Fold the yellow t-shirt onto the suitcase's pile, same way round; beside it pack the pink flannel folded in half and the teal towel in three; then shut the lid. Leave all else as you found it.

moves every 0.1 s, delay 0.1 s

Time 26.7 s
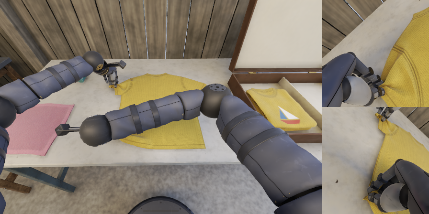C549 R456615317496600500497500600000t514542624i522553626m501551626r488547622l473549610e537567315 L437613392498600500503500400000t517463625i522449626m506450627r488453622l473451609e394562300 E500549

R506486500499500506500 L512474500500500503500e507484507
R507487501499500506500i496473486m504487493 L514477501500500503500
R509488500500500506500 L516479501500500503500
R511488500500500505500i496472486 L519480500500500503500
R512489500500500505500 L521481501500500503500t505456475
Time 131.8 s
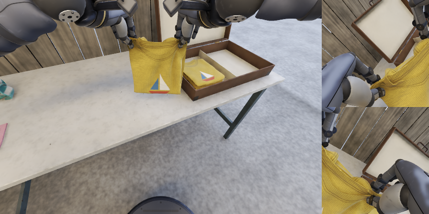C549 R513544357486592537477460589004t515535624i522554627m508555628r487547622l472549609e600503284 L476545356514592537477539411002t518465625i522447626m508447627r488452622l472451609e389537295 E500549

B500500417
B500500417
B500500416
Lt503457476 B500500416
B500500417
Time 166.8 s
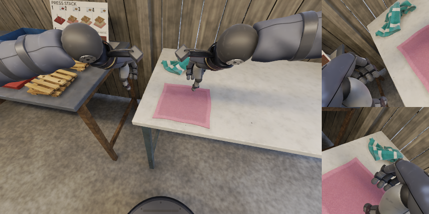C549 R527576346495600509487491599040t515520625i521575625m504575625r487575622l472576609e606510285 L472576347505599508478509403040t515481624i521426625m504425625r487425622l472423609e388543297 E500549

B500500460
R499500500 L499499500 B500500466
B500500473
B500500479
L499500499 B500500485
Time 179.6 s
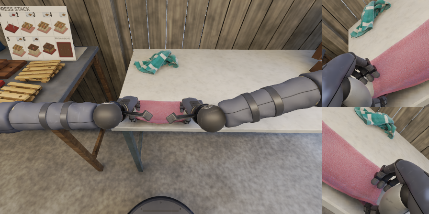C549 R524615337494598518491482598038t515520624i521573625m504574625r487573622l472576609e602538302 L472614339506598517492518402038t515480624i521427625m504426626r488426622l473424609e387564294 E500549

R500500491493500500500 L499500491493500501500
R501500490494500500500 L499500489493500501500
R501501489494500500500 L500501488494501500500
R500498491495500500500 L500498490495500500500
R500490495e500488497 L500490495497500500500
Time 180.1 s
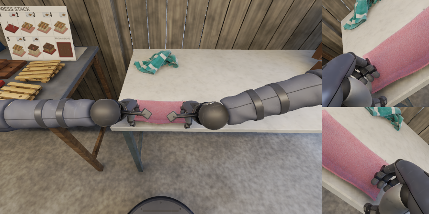C549 R524615331494600506491493599038t515520624i521573625m504574625r487573622l472576609e603536301 L471614333505600506492506401038t515480624i521427625m504426626r488426622l473424609e386563294 E500549

R500484500 L500485500
R500485503 L500485503
R499489508499500500500 L501488507
R499491515 L502491515
R499494517 L501494516
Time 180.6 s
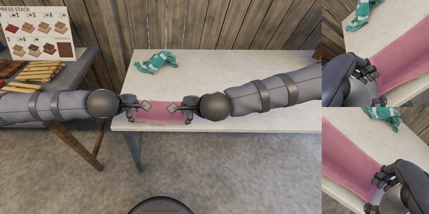C549 R523608335495600505491495599038t515520624i521573625m504574625r487573622l472576609e604531300 L472607336505600505492506400038t515480624i521427625m504426626r488426622l473424609e387559295 E500549

R499497510 L500497509
hold
hold
hold
R499501500500497500500 L501503501500499500500e502497502
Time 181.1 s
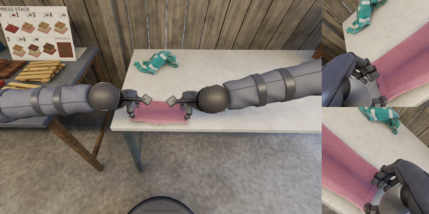C549 R523607337494600505491495599038t515520624i521573625m504574625r487573622l472576609e603531300 L472607338505600505492506400038t515480624i521427625m504426626r488426622l473424609e387559295 E500549

R497501499500494499500 L502506502499498500500
R497502499500492499500 L503508502499498500500
R496503499500492499500 L503509501499497500500
R496505499500491499500 L503510501500496501500
R496507499500490499500e503500499 L502510501500497501500
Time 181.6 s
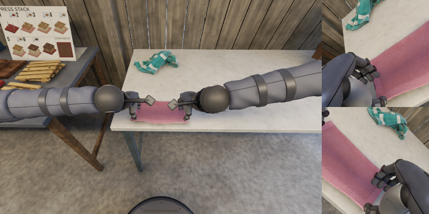C549 R521609336496600504475495597038t515520624i521573625m504574625r487573622l472576609e604532299 L473611339504600504497504400038t515480624i521427625m504426626r488426622l473424609e390560298 E500549

R498509499500490500500e501502499 L502511501499497501500
R498509499500490500500 L501510501499497501500
R498510499500490499500 L501510500
R499512500500491499500 L500510500
R499514500500494500500 L500508500
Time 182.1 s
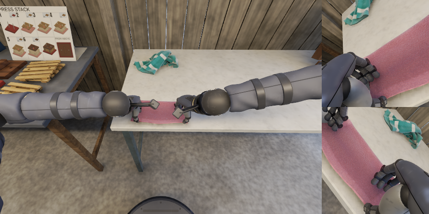C549 R520615336496600503458495591038t515520624i521573625m504574625r487573622l472576609e605534299 L474617339503600503500503400038t515480624i521427625m504427625r488426622l473424609e392563299 E500549

R500515500 L500507500
R501511500
hold
Rm500500501
Rr500501500
L499505500499500500500
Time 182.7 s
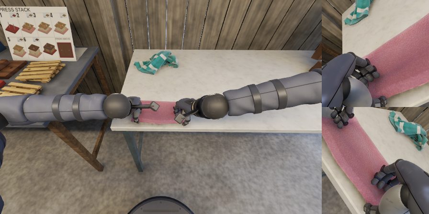C549 R520617337496600505457494590038t515520624i521573625m504573625r487573622l472576609e606537300 L474617340503600505500505400038t515480624i521427625m504427625r488426622l473424609e392564299 E500549

R500504500501500499500m499501501 L499504499501500500500i500499500
R500503499502500499500i500500501 L500504499502500500500
Rm499501502r501501500 Lm500499501
R501503500500501500500
Rm500501501
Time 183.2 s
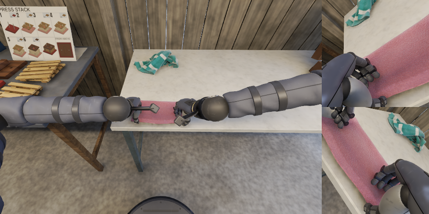C549 R520617336496600508457491590038t515520624i521573626m504573626r488574622l472576609e606538300 L474617340503600508501508400038t515480624i521427625m504427625r488426622l473424609e392565299 E500549

Li500499500
R500504501t500504500i500494500m500495500r499496500l501495500 Lt500496500i500503500m500503500r500504500l500504500
R500504502i500493500m500494500r499495500 L500504501i500504500m500504500r500505500l500505500
R500504502t500504500i500493499r500495500l500495500 L500504502t500496500m500505500l500505500
R500504501t500504500i500492499m500494499r500495500l500495500 L500504502t500496500i500504500m500504500r500505500l500505500
R500504501i500493499m500494499r500495500l500495500 L500504501i500504500m500504500r500505500l500505500
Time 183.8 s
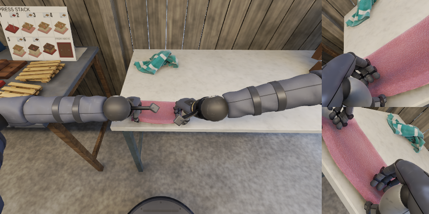C549 R520617337496600508457491590029t515524624i521568626m504568626r488569622l472571609e605538300 L474617340503600508500508400031t515476624i521430625m504430625r488431622l472429609e392565299 E500549

R500504501t500504500i500494500m500495500r500495500l500495500 L499504501t500496500i500504500m500504500r500505500l500505500
R500504501t500504500i500494500m500495500r500495500l500495500 L499504502t500496500i500504500m500504501r500505500l500505500
R500504501t500504500i500494500m500496500r500495500l500495500 L500504502t500496500i500504500m500504501r500505500l500505500
R500504501t500504500i500493499m500495500r500494500l500495500 L500504502t500496500i500504500m500504501r500505500l500505500
R500505502t500504500i500492499m500495500r500494500l500495500 L499504502t500496500i500504500m500504500r500505500l500505500
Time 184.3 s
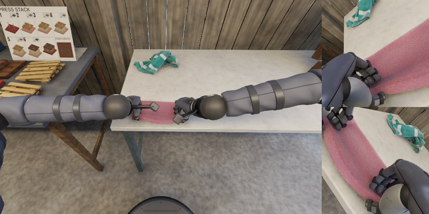C549 R519617338496600508458491590018t515529624i521561626m504562625r488562622l472563609e605538301 L474617342503600508500508400020t515471624i521436625m504436625r488439622l472437609e392565299 E500549

Rt500505500i500493499m500495500r500494500l500495500 Lt500496500i500504500m500504500r500505500l500505500
R500505501t500505500i500499500m500495500r500494500l500495500 L500504501t499495500i500504500m500504500r500505500l500505500
R500505501t500506500m500495500r500494499l500495500 L500504502t499495500i500505500m500504501r500505500l500505500
R500505501t500507500m500495500r500494499l500495500 L499504502t499494500i500505500m500504501r500505500l500505500
R500505502t500508500i500501500m500499500r500494500l500495500 L499505502t500493500i500506500m500504501r500505500l500505500
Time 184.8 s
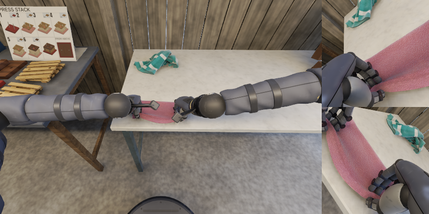C549 R519617340496600508458491590009t515533625i521557626m504556626r487552622l472554609e604538301 L474617343503600508500508400011t515467625i521441626m504441625r488447622l472446609e392564299 E500549

Rt500506499i500499500m500499500r500497500l501496500 Lt500492499i500506500m500505500r500505500l501505500
Rt501520493i499490497m500494498l501498500 Lt500496499i500507500m500506500r500505500
Rt504535484i499482493m501489496 Li500507499m500501499
Rt506544475i498476489m501486494 L500506500t501477492i499511495m500506497r500500499l500499500
Rr500499500 Lt504461483i498518491m501509495l500499500
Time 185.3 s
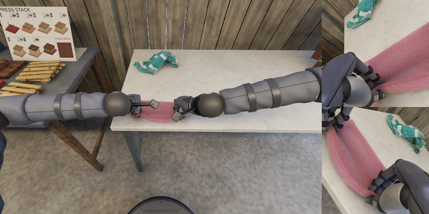C549 R518617340496600508457491590003t516537625i521556625m504555626r487549622l473551609e604538302 L474617344503600508500508400008t515468626i521446627m504444626r488453622l473451609e392564299 E500549

Lt506451474i498524487m501512494r500499500
R501504499 L499505500
R501499500500500500500e499495499 L499499500500500500500
R500493501502500500500 L500492501502500500500
R500485502503500500500 L500486503504500500500m500513494e500491501
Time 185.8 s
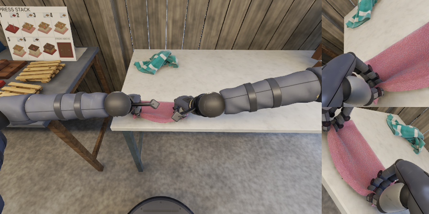C549 R519616340496600509457490590001t517539624i523556626m504554626r487549622l473551609e604536301 L474616343503600508500508400004t515463625i520444626m505444625r488451622l473450609e392564299 E500549

R500480503504500500500 L500481504505499500500
R500479505 L500478504
R500479507502500500500 L501478507501500500500
R500479511 L500480511l500501500
R500480513 L500481513
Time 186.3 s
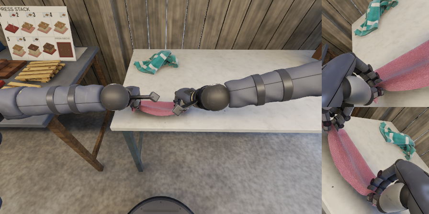C549 R518605343496599514457485589001t517539624i523556626m504554626r487549622l473551609e605530298 L474605346503599513501513401004t515462625i521444626m504444626r488451622l473450609e392558300 E500549

R500482514 L500482515
R500484515e493486499 L500483515
R500487515e494487499 L500486515
R500489514e495492500 L500490514501500500500
R500494509e496497501 L500494509
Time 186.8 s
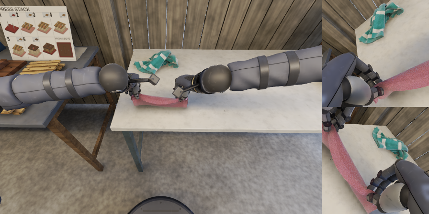C549 R518597351496599514457486589001t517539624i523556626m504554626r487549622l473551609e603524297 L474597354503599513501513401004t515462625i521444626m504444626r488451622l473451609e394554301 E500549

Re500499500
R500500500
hold
hold
hold
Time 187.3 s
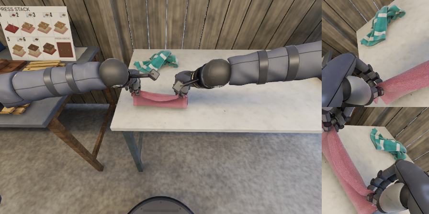C549 R518596352496599514457485589001t517539624i523556626m504554626r487549622l473551609e603524297 L474596356503599514501514401004t515462625i521444626m504444626r488451622l473451609e394554301 E500549

hold
hold
hold
R500491503 L500491503
R500481506 L500481506
R500474508e498493497 L500474508e503485502
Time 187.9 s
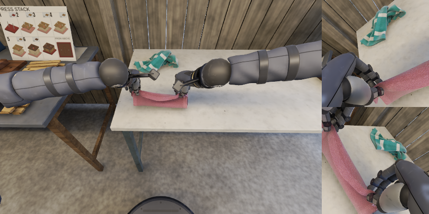C549 R518593353496599514457485589001t517539624i523556626m504554626r487549622l473551609e602522296 L474593357503599514501514401004t515462625i521444626m504444626r488451622l473451609e395552301 E500549

R500472509e497485494 L500471509e503483502
R501470510 L500470510e504485502
R500470510 L500471510e504487502
R499473509 L500474509e505487502
R500479507 L501478507
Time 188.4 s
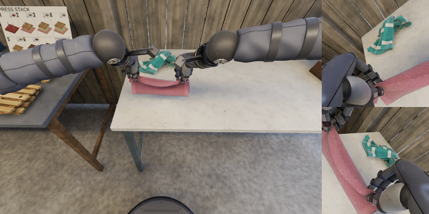C549 R518578358496599514457485589001t517539624i523556626m504554626r487549622l473551609e601515293 L474578362503599514501514401004t515462625i521444626m504444626r488451622l473451609e397544303 E500549

R501488504 L500487504
hold
L500500500
R500500500
hold
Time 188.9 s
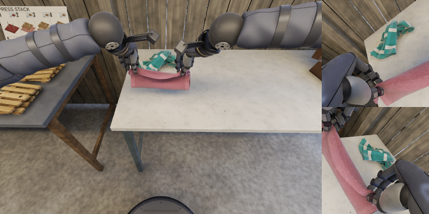C549 R518573360496599514457485589001t517539624i523556626m504554626r487549622l473551609e601514293 L474573363503599514501514401004t515462625i521444626m504444626r488451622l473451609e398543303 E500549

hold
B500500498
B500500493
B500500486
B500500478
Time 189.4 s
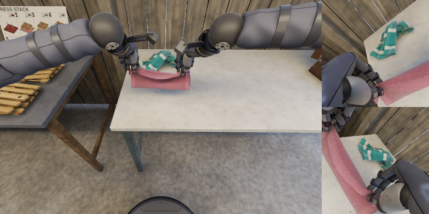C549 R518573360496599514457485589001t517539624i523556626m504554626r487549622l473551609e602514292 L474573363503599514501514401004t515462625i521444626m504444626r488451622l473451609e398543304 E500549

B500500471
L501500500 B500500464
R501500500 L501500500 B500500458
B500500451
R501500499 L501500500 B500500446
